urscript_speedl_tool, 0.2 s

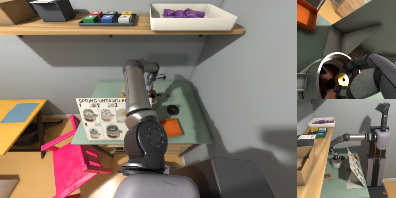R 7 576 497, 0 100 0, -46 0 -89, 20, tips 12 23 104, 20 56 105, 5 56 105, -9 36 46. Base. Head -86 52. Camera 693, 0 79 62, 100 0 0

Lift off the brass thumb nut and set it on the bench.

speedl(in_tool([0.000, 0.000, -0.005, 0.00, 0.00, 0.00]), a=5)
rq_move(238)
set_thumb([0.000, 0.000, 0.000])
set_index([0.000, 0.000, 0.000])
set_middle([0.000, 0.000, 0.000])
set_ring([0.000, 0.000, 0.000])
set_base([0.000, 0.000, 0.00])
set_head([0.00, 0.00])
